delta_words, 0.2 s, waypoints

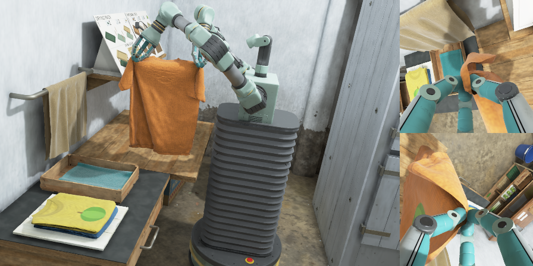R 35 294 1655, 2 88 -48, 4 -48 -88, 0, tips 0 -8 147, 5 5 148, -6 5 147. L -247 294 1640, -52 85 -12, -10 9 99, 0, tips 0 9 148, 5 -5 148, -5 -5 148. Base. Camera 1593, 4 35 94, 99 -11 0

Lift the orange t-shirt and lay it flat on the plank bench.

R right 0 open 38t500528481i468479469m533480469 L right 0 open 42t500470479i468521469m534521467 B500500500
